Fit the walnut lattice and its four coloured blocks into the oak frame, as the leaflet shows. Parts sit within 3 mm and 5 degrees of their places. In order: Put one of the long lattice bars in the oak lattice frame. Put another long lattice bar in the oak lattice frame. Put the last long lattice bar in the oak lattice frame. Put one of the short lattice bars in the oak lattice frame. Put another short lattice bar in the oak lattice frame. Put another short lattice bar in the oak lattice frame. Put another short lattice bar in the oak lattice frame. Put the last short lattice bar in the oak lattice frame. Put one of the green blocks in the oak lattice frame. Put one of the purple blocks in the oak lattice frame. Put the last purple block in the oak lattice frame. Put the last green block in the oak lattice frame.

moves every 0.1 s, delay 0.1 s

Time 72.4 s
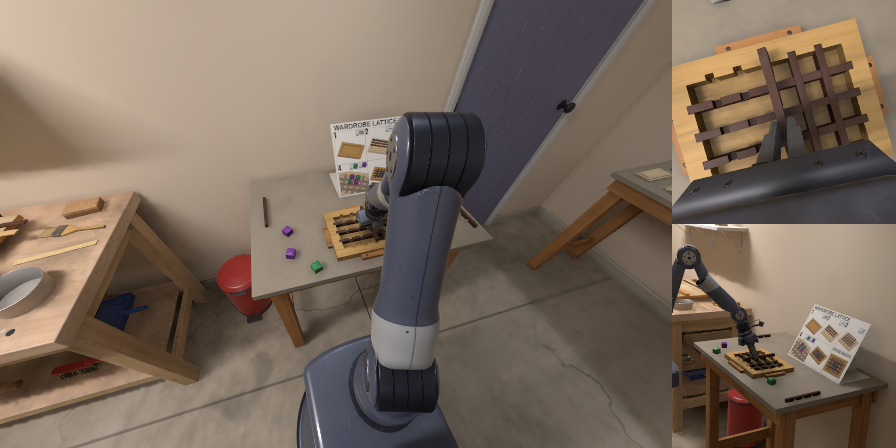C548 R531653387503592539596486525011e528535310

R501502497
R501501496
R501501497498499499500
hold
R499501499
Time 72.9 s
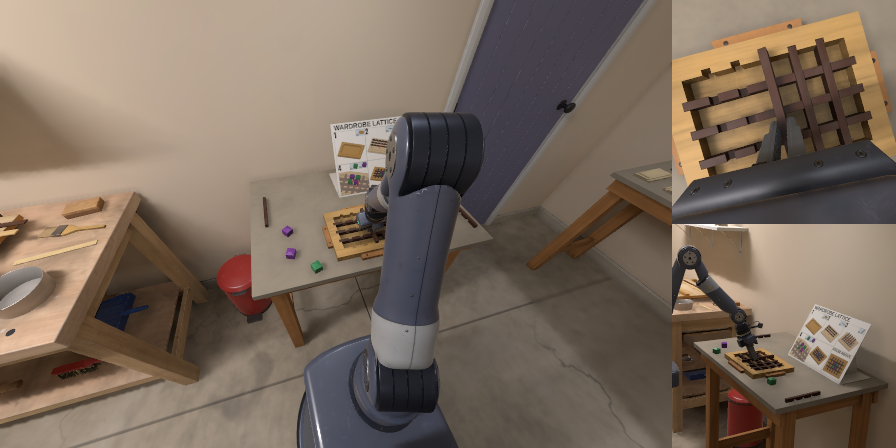C548 R531654386504593537596486526011e528535311

R498502498498500502500
R499503498497500507500
R500504499496500512500
R499505499497500510500
R499505499
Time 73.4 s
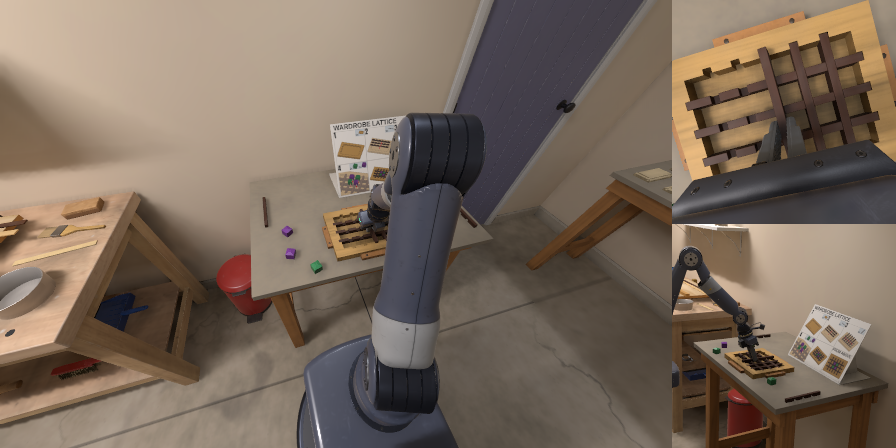C548 R531655386493594533596498526011e531537313

R499505499
R499506499
hold
R499502499500500501500
hold
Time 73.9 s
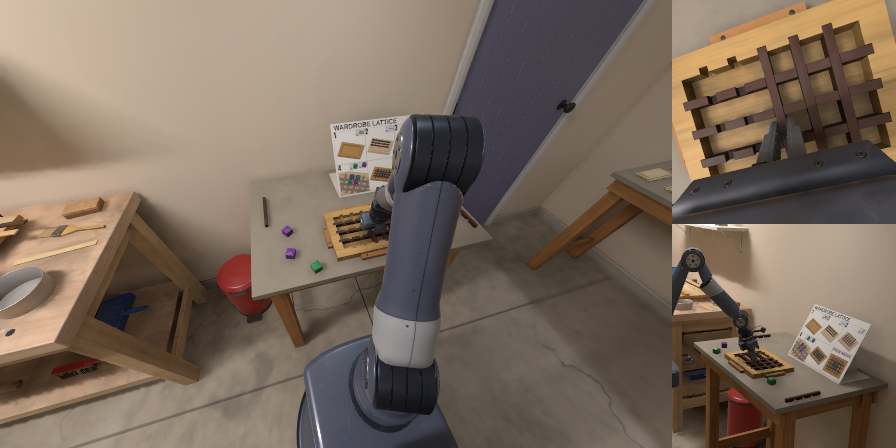C548 R531657386492594533597499526011e531537314

hold
R500500500500500500500
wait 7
R500500499500500500517
hold
R500499500
